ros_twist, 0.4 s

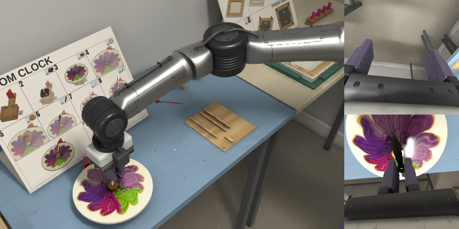R 615 -548 107, 0 0 -100, -100 -8 0, 14. L 448 -39 264, 0 0 -100, 0 -100 0, 94. Base. Camera 881 -57 798, -50 -54 -68, -74 68 1

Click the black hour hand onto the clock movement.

right_twist: {linear: {x: 0.018, y: -0.004, z: -0.009}, angular: {x: 0.01, y: -0.01, z: -0.16}}
right_gripper: {position: 0.000}
left_twist: {linear: {x: 0.000, y: 0.000, z: 0.000}, angular: {x: 0.00, y: 0.00, z: 0.00}}
left_gripper: {position: 0.094}
cmd_vel: {linear: {x: 0.000, y: 0.000}, angular: {z: 0.000}}
